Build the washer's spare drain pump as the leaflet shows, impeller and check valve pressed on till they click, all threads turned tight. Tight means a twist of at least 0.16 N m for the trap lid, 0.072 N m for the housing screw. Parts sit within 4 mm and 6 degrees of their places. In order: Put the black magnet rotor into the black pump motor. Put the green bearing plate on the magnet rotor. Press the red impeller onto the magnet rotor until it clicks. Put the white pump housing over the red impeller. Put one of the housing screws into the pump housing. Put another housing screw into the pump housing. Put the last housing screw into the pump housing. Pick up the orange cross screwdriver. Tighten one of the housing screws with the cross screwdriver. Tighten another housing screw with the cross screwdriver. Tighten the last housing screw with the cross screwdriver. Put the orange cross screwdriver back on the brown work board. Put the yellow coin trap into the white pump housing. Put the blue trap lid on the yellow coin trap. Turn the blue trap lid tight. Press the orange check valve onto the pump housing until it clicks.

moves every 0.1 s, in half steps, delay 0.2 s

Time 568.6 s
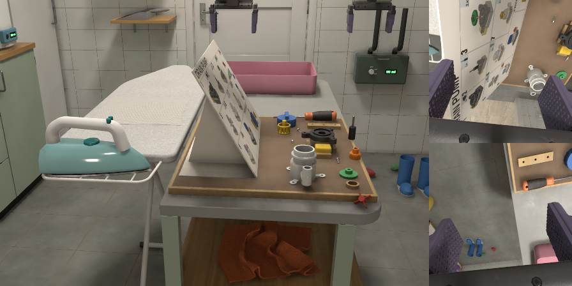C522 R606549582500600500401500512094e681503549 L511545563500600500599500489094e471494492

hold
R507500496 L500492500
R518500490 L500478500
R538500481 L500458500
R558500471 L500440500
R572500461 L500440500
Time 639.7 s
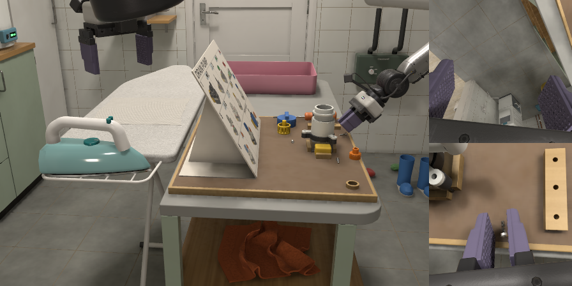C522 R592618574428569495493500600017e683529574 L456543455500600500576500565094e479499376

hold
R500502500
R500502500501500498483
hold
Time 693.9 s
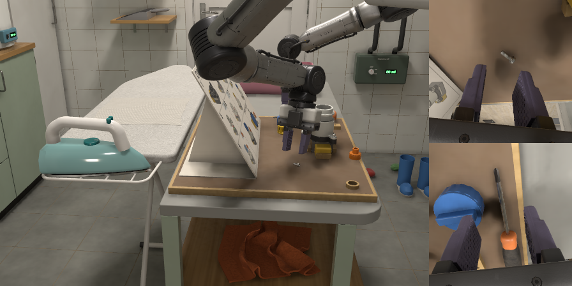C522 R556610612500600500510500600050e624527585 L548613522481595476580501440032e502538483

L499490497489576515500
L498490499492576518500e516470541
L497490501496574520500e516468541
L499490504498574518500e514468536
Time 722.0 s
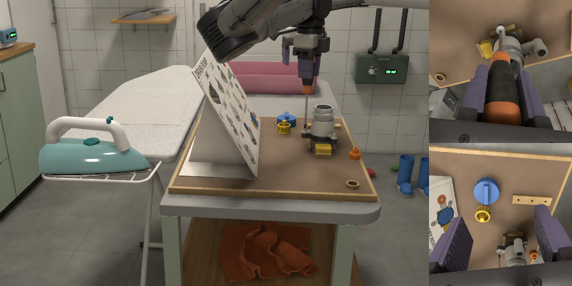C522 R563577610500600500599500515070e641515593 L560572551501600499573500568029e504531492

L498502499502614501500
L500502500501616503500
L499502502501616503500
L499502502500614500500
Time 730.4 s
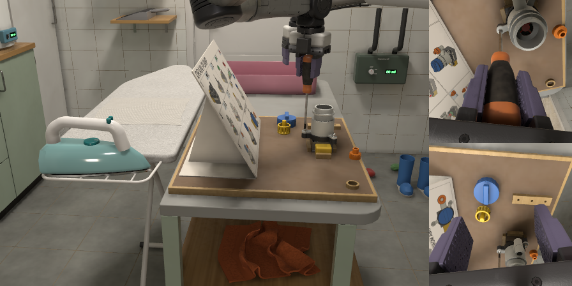C522 R563577610500600500599500515070e641515593 L560572551501600500593499463029e500521496

L502500501502386501500e511532487
L500500500502386501500
L500500500500386500500
L502500501500386500500
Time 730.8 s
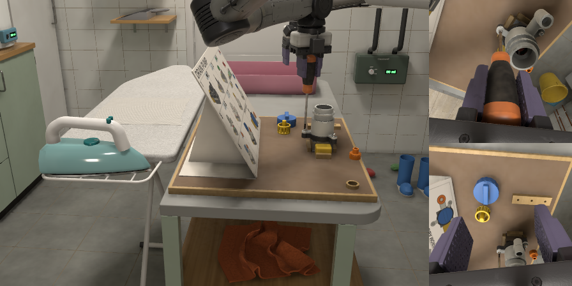C522 R563577610500600500599500515070e641515593 L560572551500600500589500545029e502528493

L502500501500386500500
L500500500500384500500e526538483
L500500500499392502500
R500500500 L500504500499434502500
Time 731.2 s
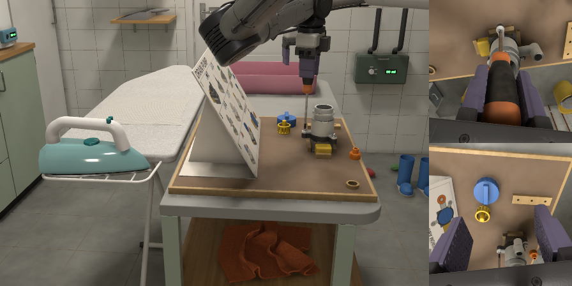C522 R563577610500600500599500515070e641515593 L560572551501600500524500597029e508537489

L502508501500476500500
hold
hold
hold
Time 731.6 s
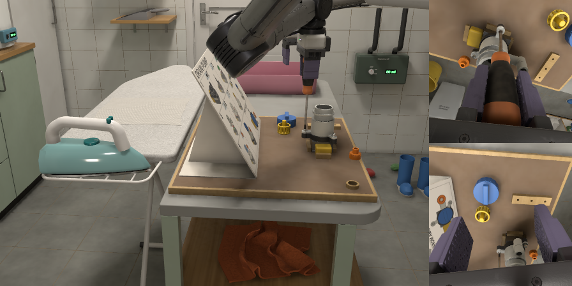C522 R563577610500600500599500515070e642515593 L560573552500600500494500600029e511540488

L498502499500548500500
L498502499500596500500e470464516
L498502499500614500500
L501502498502614501500
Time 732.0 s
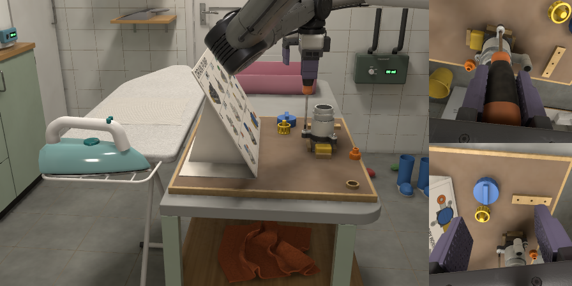C522 R563577610500600500599500515070e642515593 L560573552501600500528500596029e508537490

L501502498502614501500
L498502499502616501500e477456518
L497502501500614500500
L500502500500614500500
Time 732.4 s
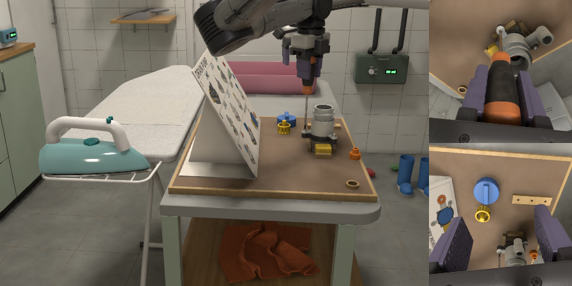C522 R563577610500600500599500515070e642515593 L560573551501600500591499541029e502528493

L500502500502614501500
L500502500502616501500e488460517
L500502500502616501500
L500502500502614501500
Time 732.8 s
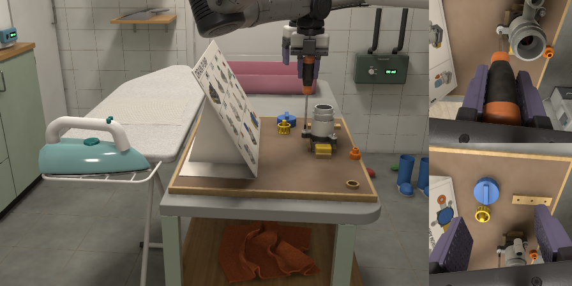C522 R563577610500600500599500515070e641515593 L560573551501600500591499459029e499520496

L499502502502614501500
L499502502500616500500
L501502503502616501500e499466516
L502502501502614501500
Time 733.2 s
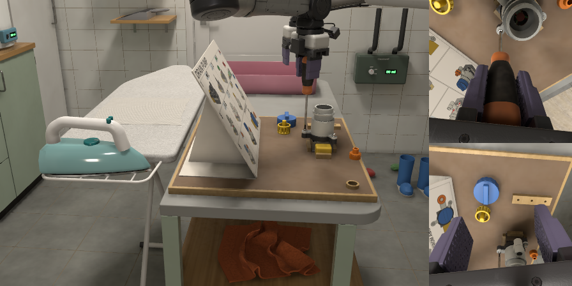C522 R563577610500600500599500515070e641515593 L560573552501600499528499404029e498513499

L502502501502614501500
L502502501500614500500
L500502500500616500500
L500502500500616500500e501472511
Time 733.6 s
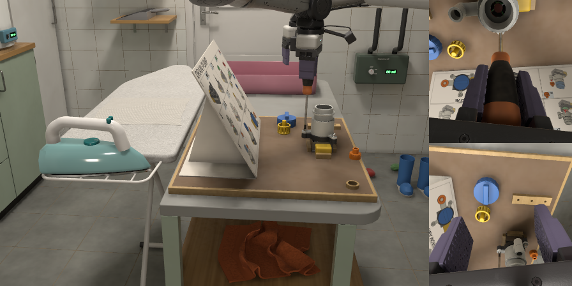C522 R563577610500600500599500515070e642515593 L560573552500600500455500411029e498508502

L500502500500614500500
L502502501500606500500
L501498498500568500500
L501494498502518501500
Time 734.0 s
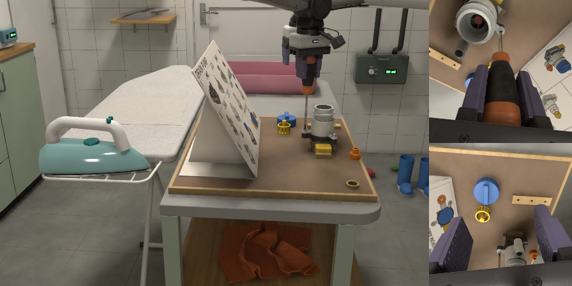C522 R563577610500600500599500515070e642515593 L560573552501600500401500483029e498501504

L500494500500456500500
L499496502498408499500e499512496
L498500499499388502500
L498500499499386502500
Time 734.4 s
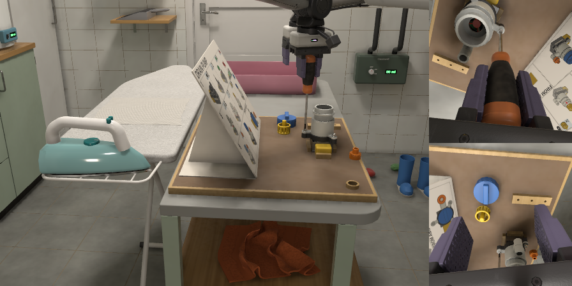C522 R563577610500600500599500515070e642515593 L560572552501600500408501461029e498502504

L501500498500386500500
L500500500500386500500
L500500500500386500500
L500500500499386502500e501524490
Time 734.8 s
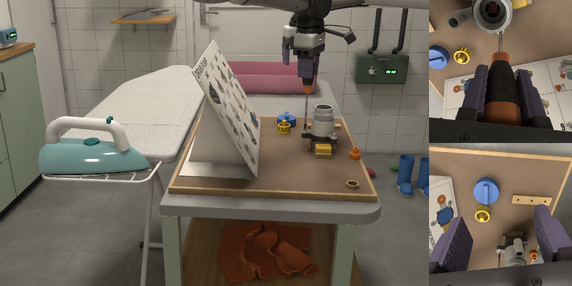C522 R563577610500600500599500515070e642515593 L560572552501600500469500405029e498508501

L501500498499386502500
L500500500500384500500
L501500498500384500500
L501500498499386502500e506528489
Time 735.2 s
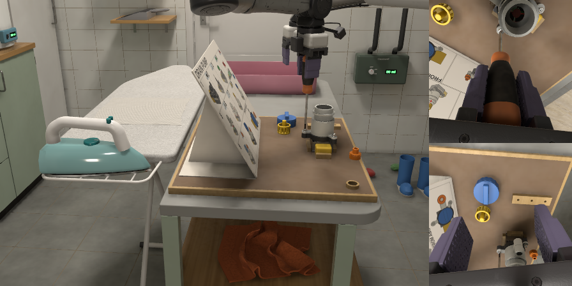C522 R563577610500600500599500515070e642515593 L560572551501600500552499414029e498514499

L502500501499386502500
L501498503502386501500
L503500499502384501500
L501500498500384500500
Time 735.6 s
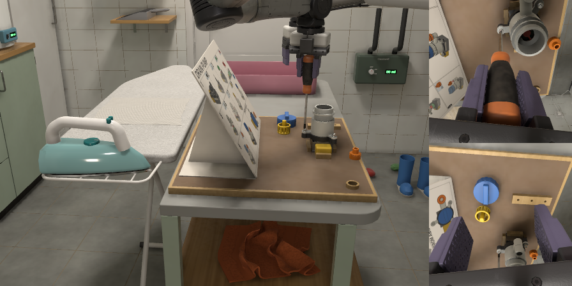C522 R563577610500600500599500515070e642515593 L560572552500600500598500483029e500521496

L502500501500386500500e515534486
L502500501500386500500
L502500501500386500500
L500500500500386500500
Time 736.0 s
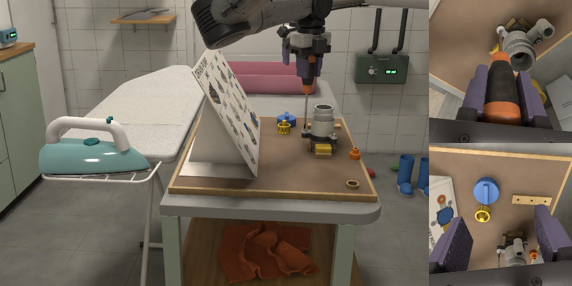C522 R563577610500600500599500515070e642515593 L560572551500600500577500563029e503529493

L499500502499386502500e524536485
L499500502499394502500
L500504500500432500500
L503508499500482500500
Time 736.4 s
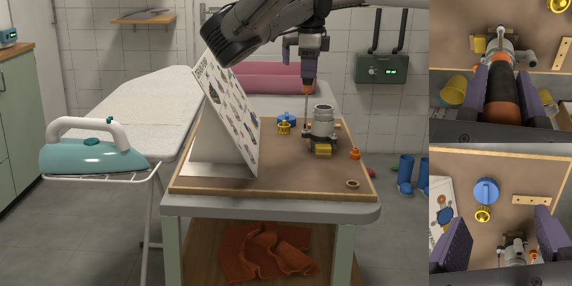C522 R563577610500600500599500515070e642515593 L560572552500600500505500600029e509538489

L500506500500544500500
L498502499500592500500e474464517
L499502497500612500500
L499502497502614501500
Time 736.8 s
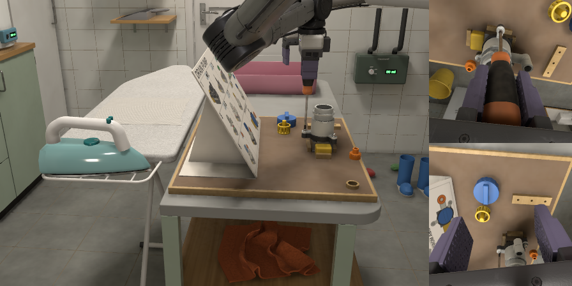C522 R563577610500600500599500515070e641515593 L560573552501600500528500596029e507536490

L500502500502614501500
L500502500500614500500e481458519
L500502500499614502500
L500502500502614501500
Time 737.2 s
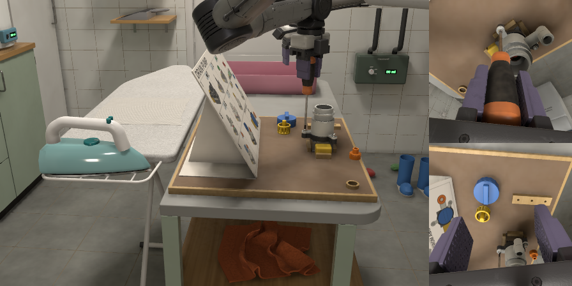C522 R563577610500600500599500515070e641515593 L560573551501600500591499541029e502527494

L498502499502614501500
L497502501502616501500e488460517
L499502502500616500500
L499502502502614501500
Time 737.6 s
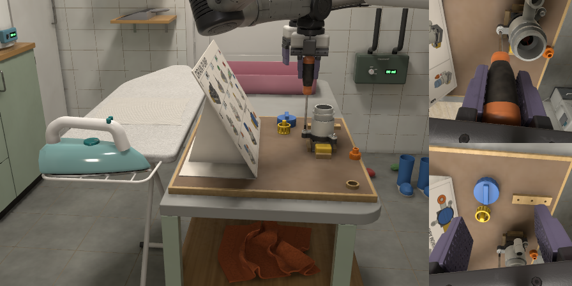C522 R563577610500600500599500515070e642515593 L560573551501600500591499459029e499519497

L500502500502614501500
L500502500502614501500
L502502501502616501500e500468515
L502502501502616501500
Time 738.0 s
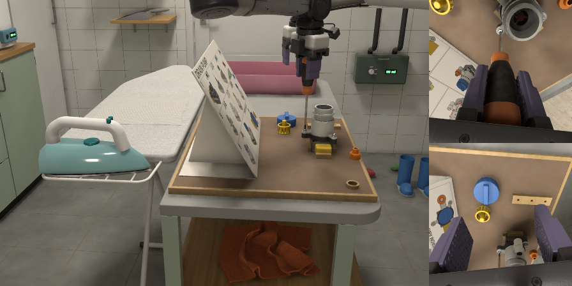C522 R563577610500600500599500515070e642515593 L560573551501600500539499408029e498514499

L501502503500614500500
L499502502500614500500
L500502500500616500500e504472514
L503502499502616501500
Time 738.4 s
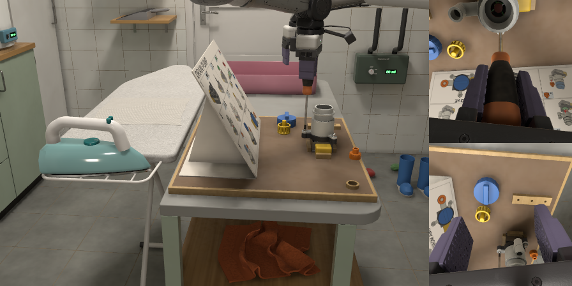C522 R563577610500600500599500515070e641515593 L560573552501600499446500416029e498506502

L503502499502616501500
L500502500500606500500
L500498500500566500500
L500494500500524500500
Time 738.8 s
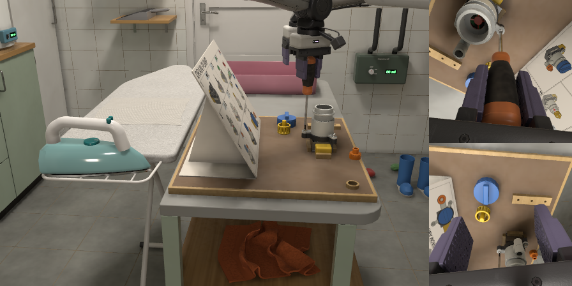C522 R563577610500600500599500515070e641515593 L560573552500600500401500484029e498501504

hold
hold
hold
hold
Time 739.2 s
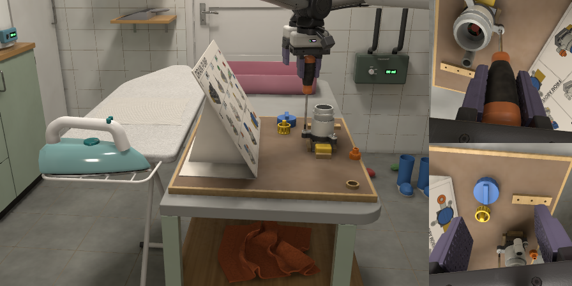C522 R563577610500600500599500515070e641515593 L560572552500600500400500494029e498500505

L500500500499452502500e502502501
L500500500499404502500
L500500500500386500500
L499500497500386500500
L498498499502386501500
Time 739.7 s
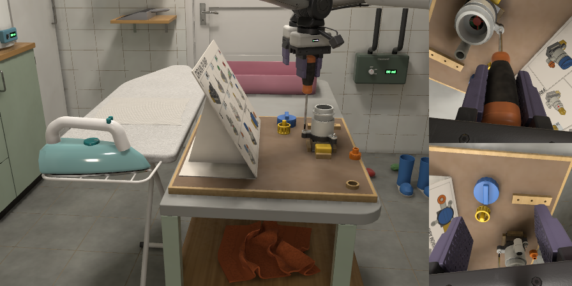C522 R563577610500600500599500515070e642515593 L560572552500600500413500451029e498503504

L500500500502386501500e499522491
L500500500500386500500
L501500498500384500500
L501500498499384502500
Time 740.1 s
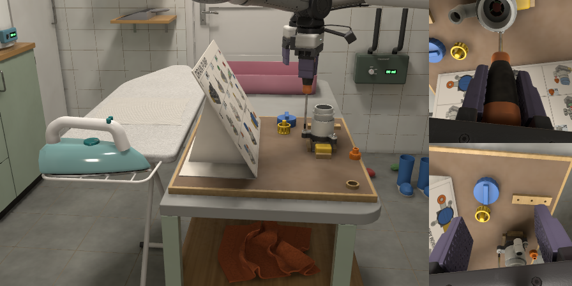C522 R563577610500600500599500515070e641515593 L560572552500600500469500405029e498507502

L501500498500386500500
L500500500500386500500e504526489
L500500500500386500500
L502500501500386500500
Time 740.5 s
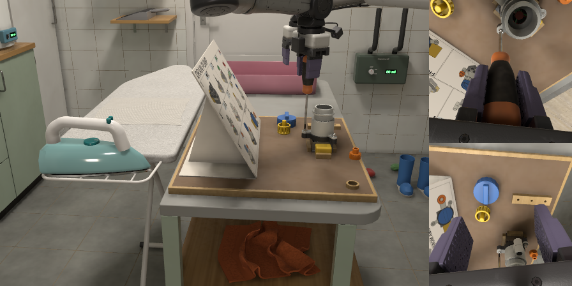C522 R563577610500600500599500515070e642515593 L560572551500600500561500420029e498515499

L503500499500386500500
L501500498500384500500
L500500500500386500500e511532487
L502500501500386500500
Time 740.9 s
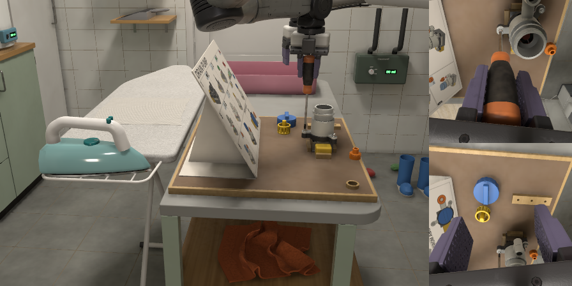C522 R563577610500600500599500515070e641515593 L560572551500600500600500493029e500523495

L501500503499384502500
L502500501499384502500
L502500501502386501500e519538485
L500500500502386501500
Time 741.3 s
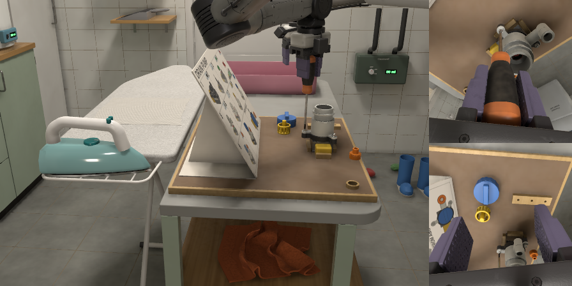C522 R563577610500600500599500515070e641515593 L560572551500600499570500571029e504531492

L500500500500394500500
L500504500500434500500
L500508500500484500500
L498504499499544502500e487480508
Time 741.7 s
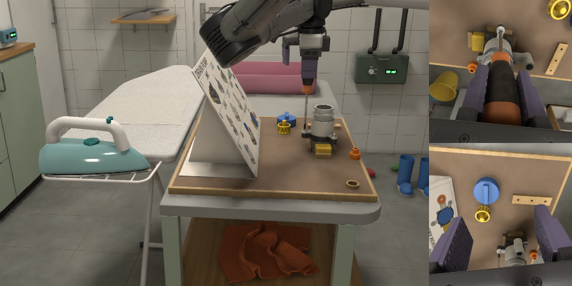C522 R563577610500600500599500515070e642515593 L560572551501600500499500600029e509538489

L500502500499590502500
L498502499500610500500
L498502499500614500500e476458517
L498502499500614500500
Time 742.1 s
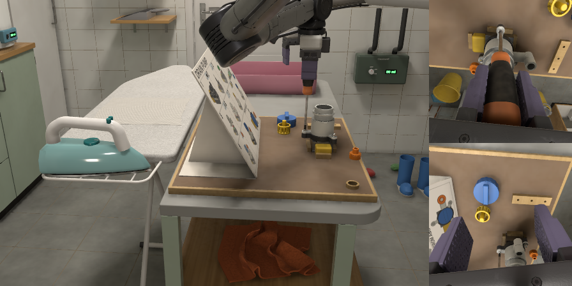C522 R563577610500600500599500515070e641515593 L560573552500600500538500592029e505533491

L498502499501614503500
L500502500502614501500
L498502499502616501500e486460519
L500502500502616501500
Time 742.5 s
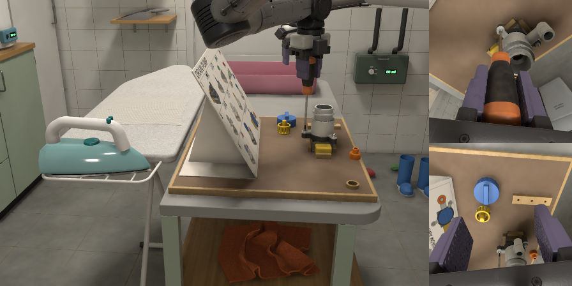C522 R563577610500600500599500515070e641515593 L560573551501600500595499532029e501524495

L500502500502614501500
L499502502501614503500
L499502502499616502500
L499502502500614500500e497464516
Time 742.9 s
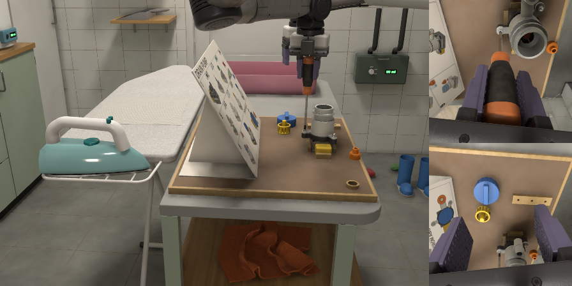C522 R563577610500600500599500515070e641515593 L560573551501600500591499459029e499518497

L500502500502614501500
L500502500502616501500
L502502501502616501500
L500502500500614500500
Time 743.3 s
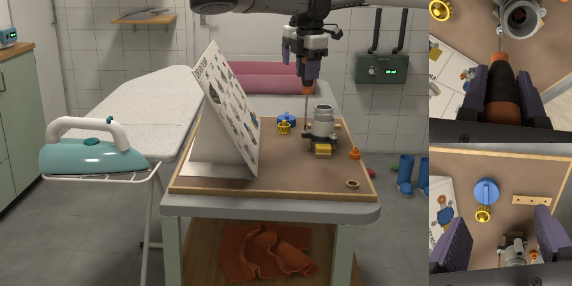C522 R563577610500600500599500515070e641515593 L560573551501600500518500402029e498510501

L502502501500614500500e502470513
L502502501500616500500
L502502501500616500500
L500502500500614500500
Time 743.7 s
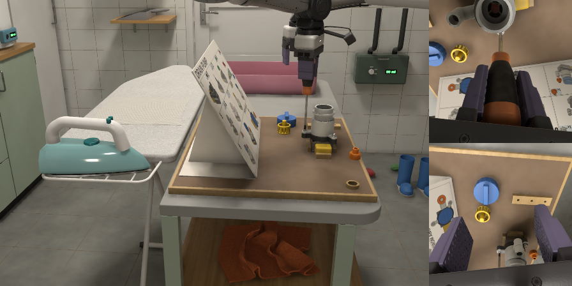C522 R563577610500600500599500515070e641515593 L560573552501600500447500415029e498505503

L501502498500608500500
L501498498500568500500e502482507
L501494498499516502500
L500494500499456502500
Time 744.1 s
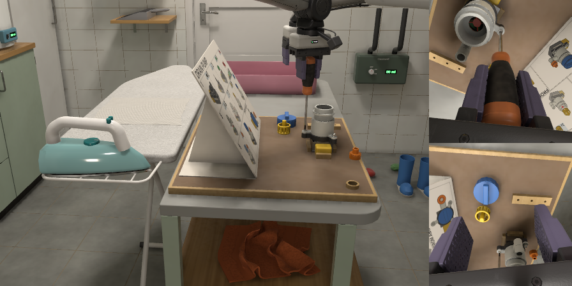C522 R563577610500600500599500515070e642515593 L560573552501600500401501490029e498500505

L500496500500410500500
L500500500500390500500
L498500499500386500500e500520494
L497500501501386503500
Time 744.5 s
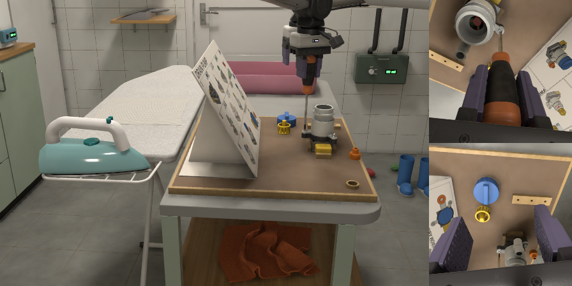C522 R563577610500600500599500515070e642515593 L560572552500600500413500451029e498503504

L498500499499384502500
L501500498500386500500
L501500498502386501500
L501500498502384501500
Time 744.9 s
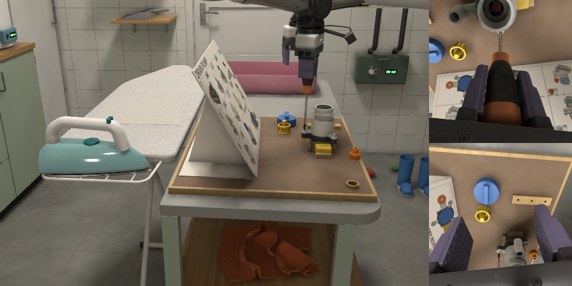C522 R563577610500600500599500515070e642515593 L560572552500600500480500402029e498508502

L502500501500384500500e500526487
L502500501500386500500
L500498500500386500500
L501500498500384500500
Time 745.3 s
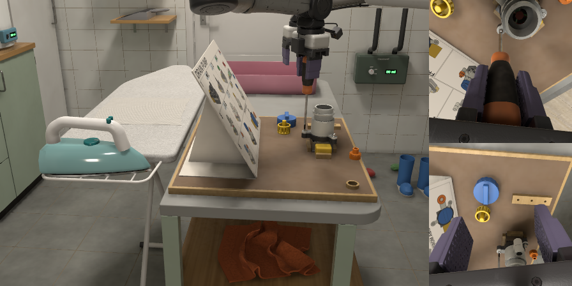C522 R563577610500600500599500515070e642515593 L560573551500600500552500415029e498512500

L501500498500384500500e506530487
L502500501500386500500
L502500501500386500500
L502500501500386500500
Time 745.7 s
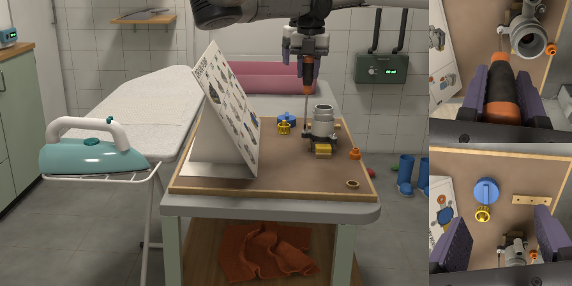C522 R563577610500600500599500515070e642515593 L560572551500600500600500494029e500521496

L502500501501386503500
L502500501501386503500e517534487
L502500501500386500500
L499500502500386500500
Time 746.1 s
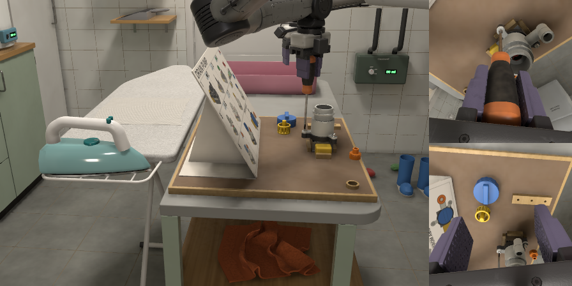C522 R563577610500600500599500515070e641515593 L560572551500600500570500571029e503529493

L500500500500392500500e522536484
L500504500502432501500
L500506500
L500506500500496500500
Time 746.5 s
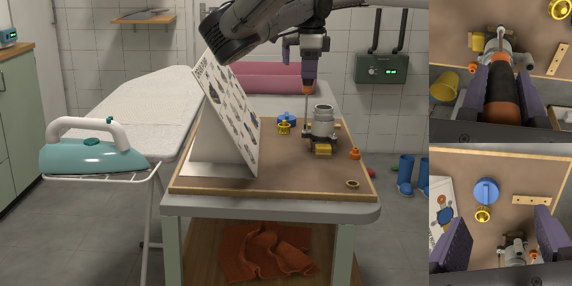C522 R563577610500600500599500515070e642515593 L560573551500600500498500600029e507536490

hold
hold
hold
L500502500500550500500
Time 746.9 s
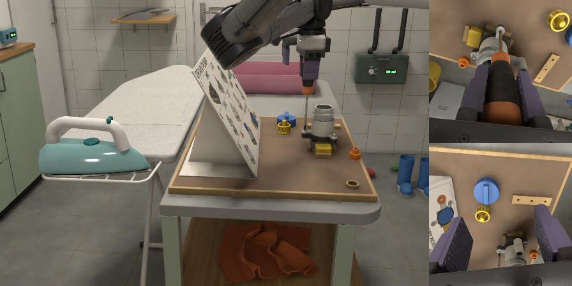C522 R563577610500600500599500515070e641515593 L560573552500600500494500600029e508537489

L498502499500600500500
L498502499500620500500e473456519
L498502499500616500500
L500502500499588502500
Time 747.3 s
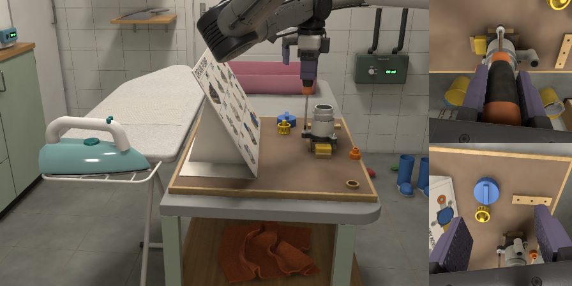C522 R563577610500600500599500515070e641515593 L560573551501600500550500587029e504531492

L501502498501556503500
L501502498501542503500
L498502499500540500500
L497502501500540500500
